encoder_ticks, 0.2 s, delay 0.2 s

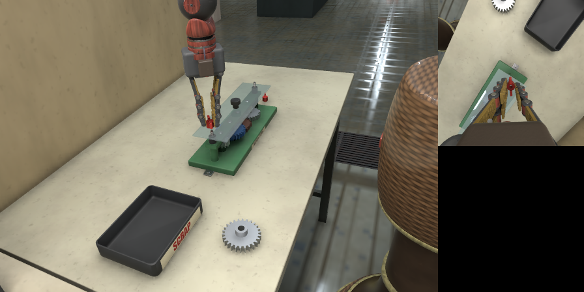R joints -22 26 32 87 0 34 -114, 576 219 155, 1 0 -100, 69 72 1, 18. Torso joints 351. Base. Camera 83 808 571, 52 -65 -55, -81 -58 -8
1798,2339,2410,3042,2047,2440,749,18,351,0,0,2048

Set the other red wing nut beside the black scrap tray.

1718,2377,2401,3003,2049,2454,916,10,351,0,0,2048
